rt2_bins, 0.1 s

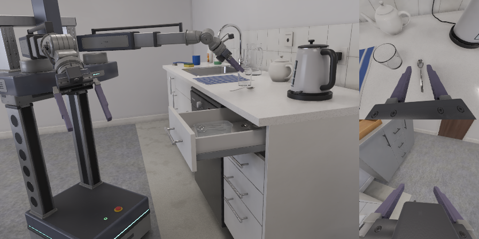R 756 -478 249, 64 -28 -72, -47 -88 -7, 80. L 771 467 250, 51 48 -71, 69 -72 0, 41. Camera 1278 -881 428, -53 80 -29, 84 54 -6

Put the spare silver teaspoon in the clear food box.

0 129 128 120 128 128 128 0 128 128 118 125 131 128 124
